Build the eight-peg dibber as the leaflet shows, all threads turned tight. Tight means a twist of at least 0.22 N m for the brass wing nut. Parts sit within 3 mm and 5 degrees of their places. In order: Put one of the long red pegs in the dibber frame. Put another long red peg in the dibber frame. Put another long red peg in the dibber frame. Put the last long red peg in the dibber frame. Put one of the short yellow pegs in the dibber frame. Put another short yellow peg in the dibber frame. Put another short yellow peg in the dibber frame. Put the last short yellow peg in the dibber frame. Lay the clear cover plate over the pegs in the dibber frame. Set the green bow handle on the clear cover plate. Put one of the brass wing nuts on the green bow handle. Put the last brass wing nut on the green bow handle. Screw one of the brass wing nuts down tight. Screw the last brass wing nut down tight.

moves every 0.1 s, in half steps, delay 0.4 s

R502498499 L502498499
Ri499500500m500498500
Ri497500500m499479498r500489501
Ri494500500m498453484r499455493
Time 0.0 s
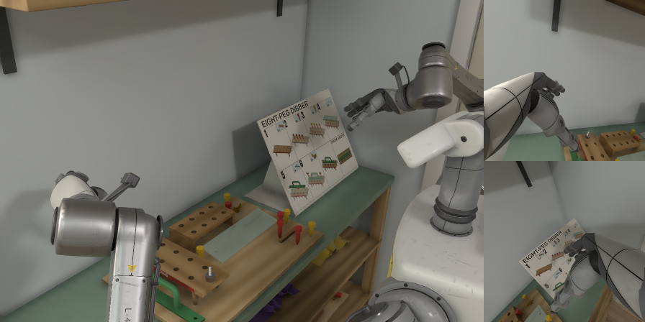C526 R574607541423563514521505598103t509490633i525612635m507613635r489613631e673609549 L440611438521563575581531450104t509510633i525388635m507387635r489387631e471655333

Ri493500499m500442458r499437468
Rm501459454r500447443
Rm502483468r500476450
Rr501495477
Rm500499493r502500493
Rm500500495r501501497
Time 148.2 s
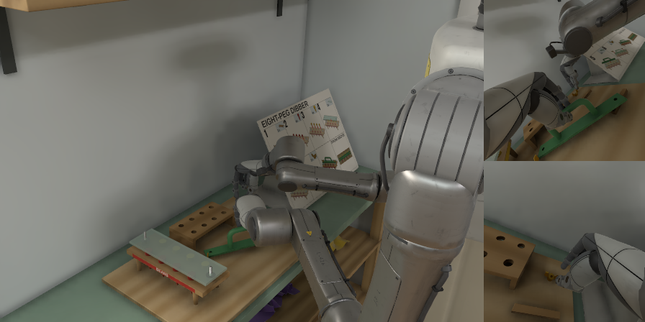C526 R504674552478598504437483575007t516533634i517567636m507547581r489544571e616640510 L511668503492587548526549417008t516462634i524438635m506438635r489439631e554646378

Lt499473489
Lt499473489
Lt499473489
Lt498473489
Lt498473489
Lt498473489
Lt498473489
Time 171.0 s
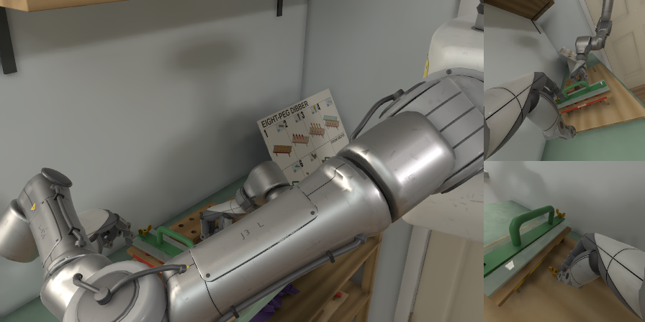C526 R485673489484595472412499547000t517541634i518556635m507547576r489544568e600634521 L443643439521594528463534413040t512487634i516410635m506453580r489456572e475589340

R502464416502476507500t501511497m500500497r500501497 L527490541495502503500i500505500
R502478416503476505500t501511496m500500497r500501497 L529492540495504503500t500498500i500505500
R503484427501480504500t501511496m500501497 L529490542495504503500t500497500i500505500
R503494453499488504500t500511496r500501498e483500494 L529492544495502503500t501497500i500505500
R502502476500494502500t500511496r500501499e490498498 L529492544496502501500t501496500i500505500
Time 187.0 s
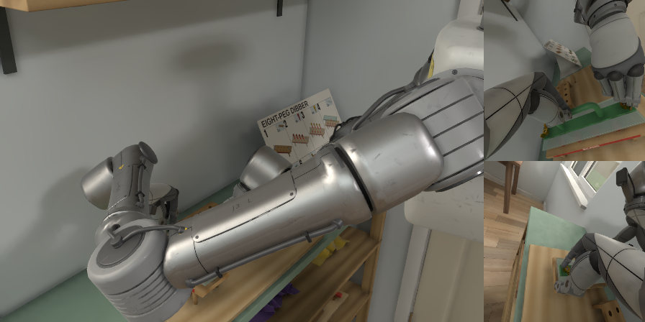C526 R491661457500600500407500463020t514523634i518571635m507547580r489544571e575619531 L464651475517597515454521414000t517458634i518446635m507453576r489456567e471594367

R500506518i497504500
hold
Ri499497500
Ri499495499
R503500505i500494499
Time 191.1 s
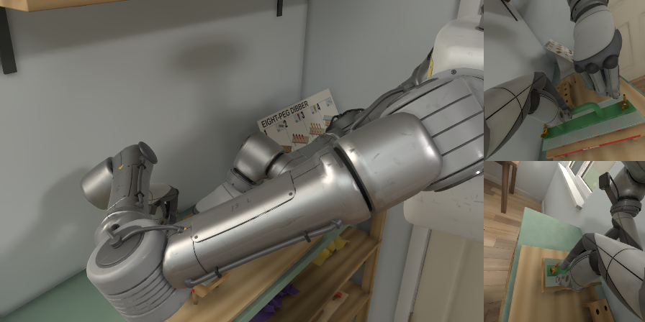C526 R488654461500600501407500464003t516536634i517564635m507547580r489544571e573615533 L464651475517597515454521414000t517458634i518446635m507453576r489456567e471594367

hold
hold
hold
hold
hold
R498504501
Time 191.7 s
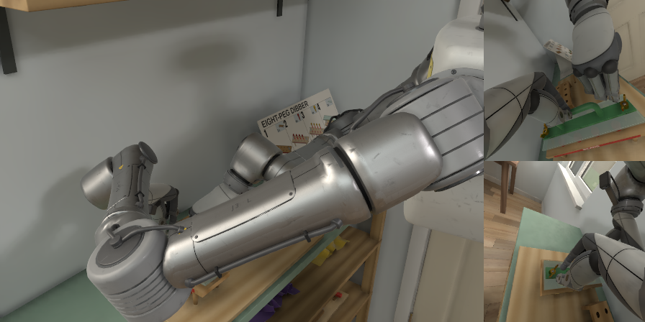C526 R487655461500600500407500464002t516537634i517564636m507547580r489544571e572616532 L464651475517597515454521414000t517458634i518446635m507453576r489456567e471594367

R496504501
R498502501
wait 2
R498500500500494500500
R499502496500488500500
R498502491500480500500
R497502487498474500500
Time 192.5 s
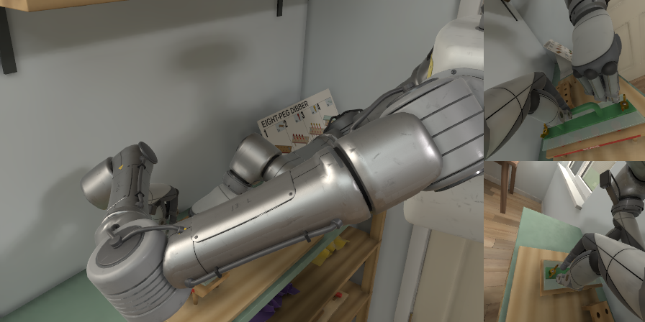C526 R487655461500600500407500464002t516537634i517564636m507547580r489544571e572616532 L464651475517597515454521414000t517458634i518446635m507453576r489456567e471594367

R497502489498478500500
R498502491500480500500
R499502496500464500500
R500502500498444500500
R499500504498434500500
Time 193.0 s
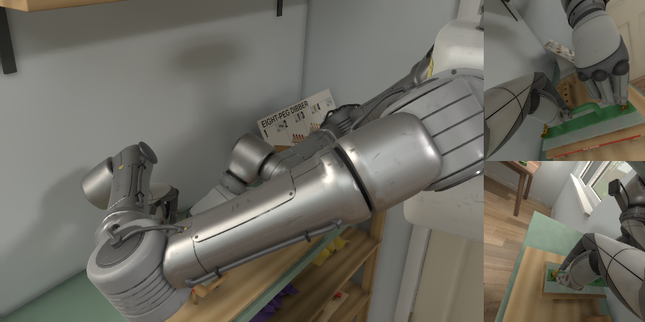C526 R486656458500600500415500448002t516537634i517564636m507547580r489544571e569612534 L464651475517597515454521414000t517458634i518446635m507453576r489456567e471594367

R497498503498438500500
R498504501499462498500
R500510500500486498500
R500518500
R500522502
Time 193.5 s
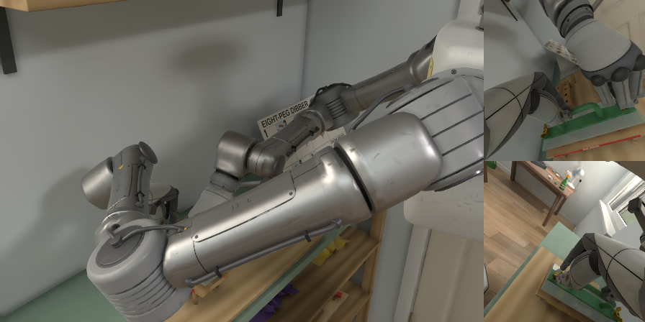C526 R486656458499600500448500415002t516537634i517564636m507547580r489544571e560596541 L464651475517597515454521414000t517458634i518446635m507453576r489456567e471594367

R500520502
R500514500500504500500
R500506500500528500500
R500502500500556500500
R500502502500568500500 L503532497
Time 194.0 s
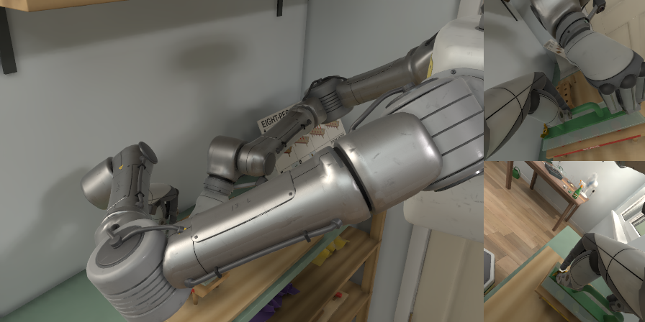C526 R486660458500600500453500412002t516537634i517564636m507547580r489544571e559596540 L464651475517597515454521414000t517458634i518446635m507453576r489456567e471594367

R500500500500570502500
R500500500500572502500i500500499
R500502500500572500500
R500502500500572500500t501503499
R500500500502572500500t501504499
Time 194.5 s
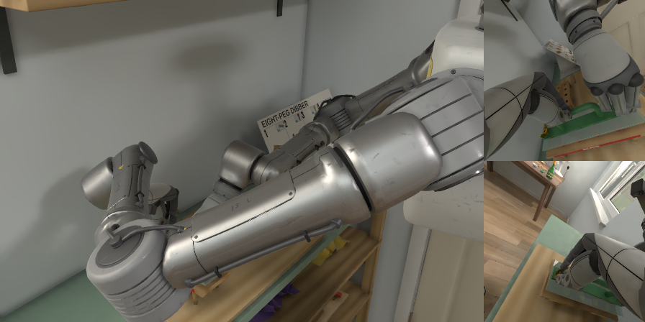C526 R486661458501600500419500441005t516535635i517565636m507547580r489544571e569611534 L464651475517597515454521414000t517458634i518446635m507453576r489456567e471594367

R500500498502572500500
R500500498502574500500t501508498i500495498m500500499r500500499e501542418
R500500498502574500500t501512497i500491497m500500496r500500497
R499500498502574500500t501514496i500489496
R499500498502574500500t501514496m500500496r500500497
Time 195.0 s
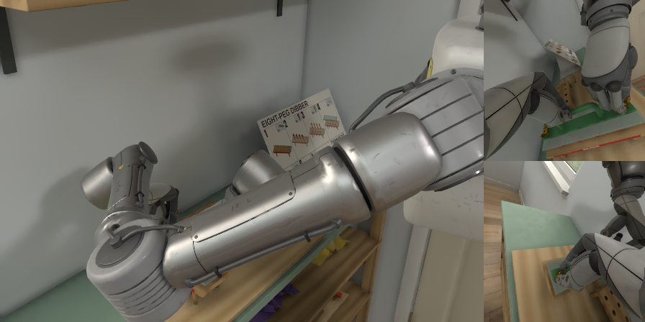C526 R486661458501600499400501502005t516534635i518565635m507547580r489544571e576628516 L464651475517597515454521414000t517458634i518446635m507453576r489456567e471594367

R500500498502568500500t501514496m500500497r500500497e483514418
R500500498502544500500t501514496m500500497r500500497
R500500498502520500500t501514496m500500497r500501497
hold
Rt501514496m500500497r500501497
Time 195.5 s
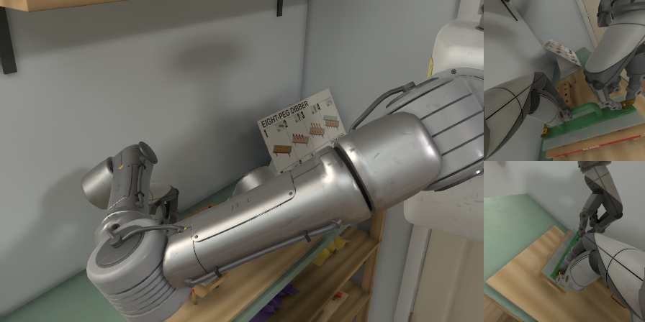C526 R486661458500600499421501561005t516534635i518564635m507547575r489544567e574635494 L464651475517597515454521414000t517458634i518446635m507453576r489456567e471594367

hold
Rt501514496m500500497r500501497
hold
Rt501514496m500501498r500501498
R498500500500502500500t501514496r500501499
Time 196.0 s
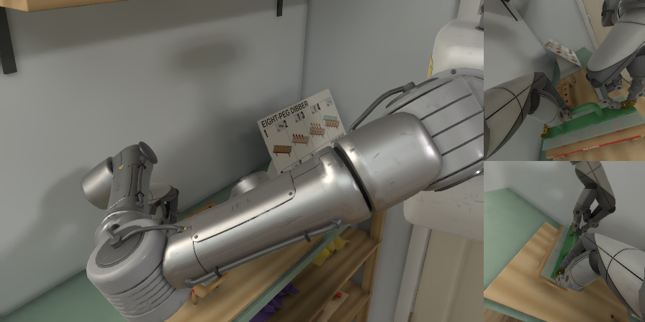C526 R486661458500600500425500567005t516534635i518565635m507547571r489545562e573635492 L464651475517597515454521414000t517458634i518446635m507453576r489456567e471594367

R498498500500488500500t501511497i500492498m500500502r500500502
R500496500500476500500t500505499i499498500m500497505r500497506
R500492500500480500500t500500499i499502501m500498508r500499508
R498488500498488500500t500499500i499502500m499500509r500500507
R498478501498488500500r500500506 L503526497
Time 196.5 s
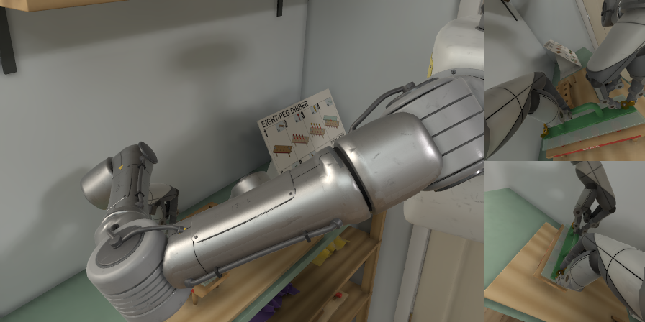C526 R486661458500600500422500563005t516535635i518564635m507548569r489546560e573635493 L464651475517597515454521414000t517458634i518446635m507453576r489456567e471594367

R500474502500484500500 L503520497
R500480502500486500500 L503508497
R503486505500490500500t500499500i500501500m500500501e497492522 L503496497t501492498i501506498
R508490516500488500500t499495500i499505500 L504484499t501491498i501507498
R517494531500484500500t499492500i499508500 L505474497501498502500t501491498
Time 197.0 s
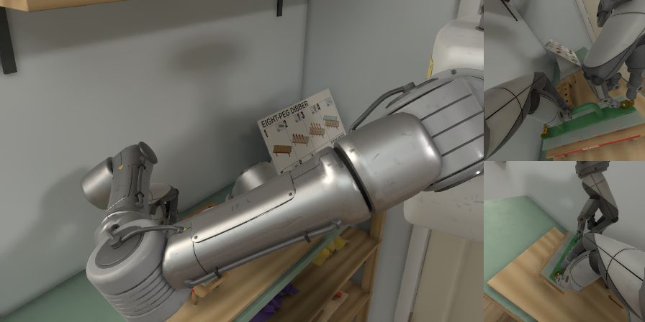C526 R486657458500600500413500549007t516534635i517567636m506547579r489544571e573634499 L464651475517597515454521414000t517458634i518446635m507453576r489456567e471594367

R530496556500476500500t498490500i499510500 L510474494508498510500t501490497i501508497
R537496577500468502500 L514484491514498518500t501489496i502510496
R533496584498464501500i500504500e559470605 L519494488521496524500t501488496i502511496m500500499r500499499
R523498584498464500500e549458602 L520498486524496528500t501487496i502512496
R499498574500464500500 L518502486526496529500t501486495i502514495
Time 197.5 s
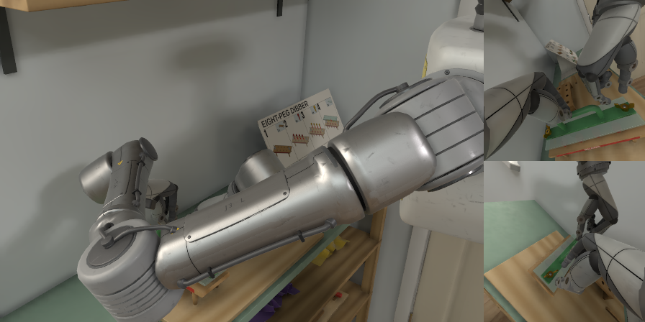C526 R489655465501600500406500535018t515527635i516574635m507547580r489544572e577632509 L464647474514598517454521414000t517457635i518445635m507453576r489456567e470592363

R477498560500462500500 L518502486526496529500t501489496i502511496m500500497r500500497
R460500554500462500500 L518502484526496529500t500498499i501500500m500500498r500500498
R454500553500462500500 L520502484526498529500t501497499i501501500m500500501r500500501
R452498552500464500500 L520504484526496529500t501496499i500503499m500500502r500500502
R449498549498464500500 L518504486526496529500m500500501r500500501
